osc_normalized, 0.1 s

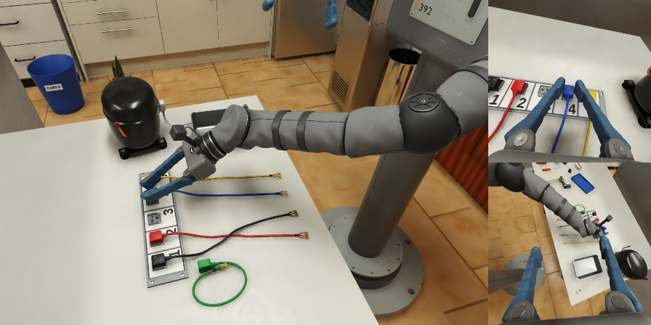R 420 -93 354, 44 52 -73, 89 -34 30, 124. L 798 -53 45, 83 -16 -53, -19 -98 0, 21. Camera 828 480 623, -31 -63 -71, -90 44 1

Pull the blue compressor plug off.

[0.000, 0.000, 0.000, 0.000, 0.000, 0.000, -1.00, 0.000, 0.000, 0.000, 0.000, 0.000, 0.000, 1.00]
